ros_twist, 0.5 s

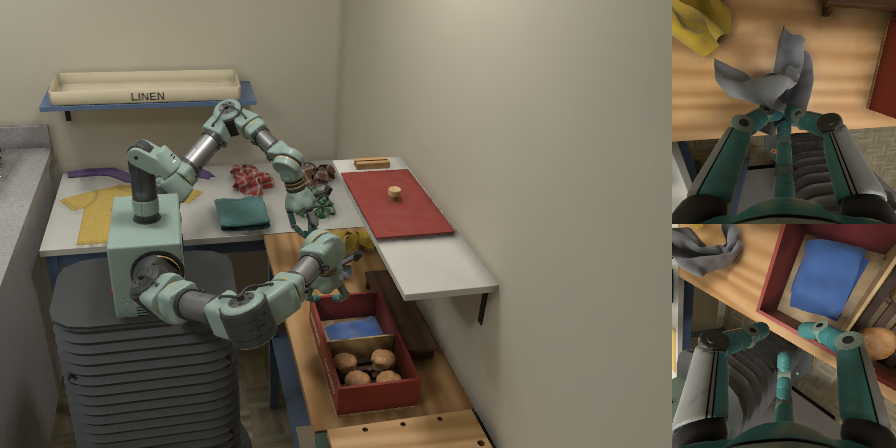R 454 -191 188, 16 50 -85, -15 -84 -52, 39, tips 0 -28 146, 24 14 147, -24 14 147. L 482 172 152, 26 -11 -96, 46 -86 22, 1, tips 0 9 147, 7 -5 148, -8 -4 148. Base. Camera 127 -1540 1156, 22 85 -49, 97 -22 4

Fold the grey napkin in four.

right_twist: {linear: {x: -0.020, y: 0.050, z: 0.024}, angular: {x: 0.36, y: 0.08, z: -0.08}}
right_gripper: {position: 0.040}
right_thumb: {thumb_x: 0.000, thumb_y: 0.000, thumb_z: 0.000}
right_index: {index_x: 0.000, index_y: 0.000, index_z: 0.000}
right_middle: {middle_x: 0.000, middle_y: 0.000, middle_z: 0.000}
left_twist: {linear: {x: -0.060, y: -0.031, z: 0.142}, angular: {x: -0.08, y: 0.08, z: -0.02}}
left_gripper: {position: 0.028}
left_thumb: {thumb_x: 0.000, thumb_y: 0.000, thumb_z: 0.000}
left_index: {index_x: 0.000, index_y: 0.000, index_z: 0.000}
left_middle: {middle_x: 0.000, middle_y: 0.000, middle_z: 0.000}
cmd_vel: {linear: {x: 0.000, y: 0.000}, angular: {z: 0.000}}
